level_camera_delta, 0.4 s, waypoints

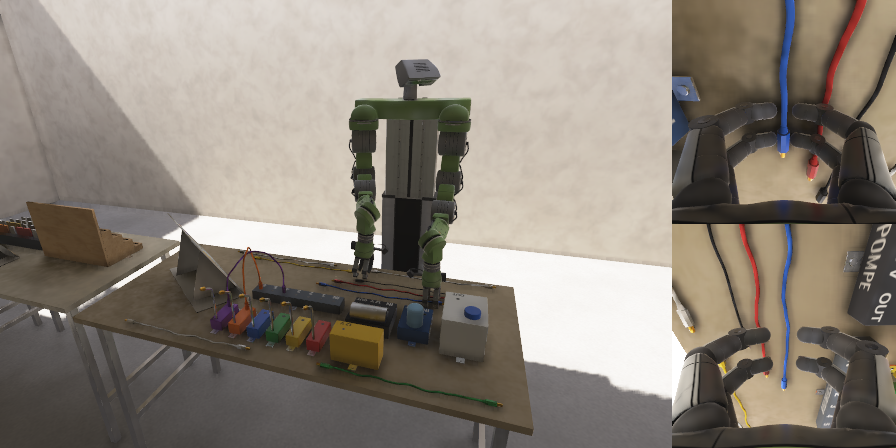R 81 745 1298, -7 100 2, -32 0 -95, 25, tips 19 -21 131, 18 21 130, -18 21 130, -18 -21 131. L 333 828 1209, 6 100 -2, 32 0 95, 15, tips 18 15 131, 18 -15 131, -18 -15 131, -18 15 131. Base. Camera 827, -1 38 93, 100 3 0

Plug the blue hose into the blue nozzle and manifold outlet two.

R500500500500500500501t500500500i500500500m500500500r500500500 L500501500500500500488t500495499i500508500m500502500r500498500 B500500500
